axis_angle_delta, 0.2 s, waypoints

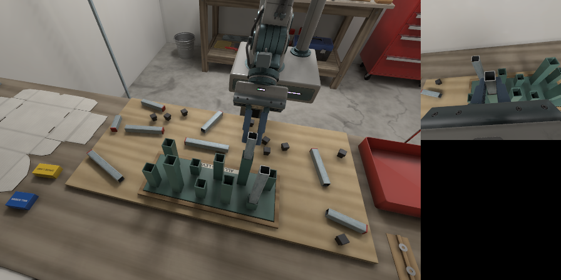R 575 -11 213, 79 1 -61, 1 -100 0, 19. Base. Camera 873 -30 559, -61 -16 -77, -24 97 -1

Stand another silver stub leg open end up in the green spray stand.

position: 0.0 0.0 -2.4; rotation: -0.46 0.80 0.37 0.5; gripper: 3.6
base: 0.0 0.0 0.0
